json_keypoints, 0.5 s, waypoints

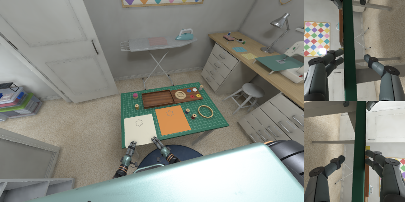R 343 -83 756, 85 48 -19, 16 9 98, 49, tips 0 -32 145, 12 34 147, -12 34 147. L 345 79 756, 85 -49 -19, -16 10 -98, 49, tips 0 32 145, 12 -34 147, -12 -34 147. Base. Head -12 53. Camera 123 -15 1587, 59 -12 -80, -21 -98 0
{"right": {"points": [240.5, -141.1, 778.6, 337.3, -86.2, 722.1, 348.6, -79.7, 789.5], "thumb": [0.0, -31.9, 145.2], "index": [11.5, 34.1, 147.0], "middle": [-11.5, 33.6, 146.7]}, "left": {"points": [242.5, 137.6, 778.4, 339.0, 82.0, 722.1, 350.1, 75.4, 789.6], "thumb": [0.0, 32.0, 145.3], "index": [11.5, -34.0, 146.9], "middle": [-11.5, -33.7, 146.8]}, "base": [0.0, 0.0, 0.000], "head": [-0.208, 0.924]}

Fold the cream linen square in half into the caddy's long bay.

{"right": {"points": [222.4, -142.0, 787.1, 319.7, -86.5, 734.8, 329.6, -80.8, 792.9], "thumb": [0.0, -31.8, 145.3], "index": [11.5, 24.4, 145.2], "middle": [-11.5, 25.2, 145.8]}, "left": {"points": [224.8, 137.7, 787.6, 321.8, 81.5, 735.6, 331.5, 75.7, 794.2], "thumb": [0.0, 31.9, 145.4], "index": [11.5, -25.0, 145.9], "middle": [-11.5, -25.4, 145.9]}, "base": [-0.1, 0.0, 0.000], "head": [-0.205, 0.925]}
